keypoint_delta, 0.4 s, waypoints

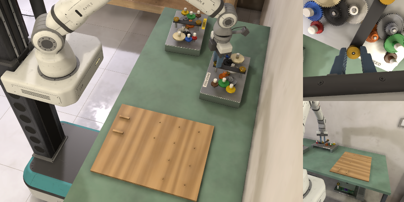R 267 949 1017, 1 100 0, 23 0 -97, 25. Base. Camera 1893, 0 76 65, 100 0 0

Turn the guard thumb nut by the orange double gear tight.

R500505499522500474478501529
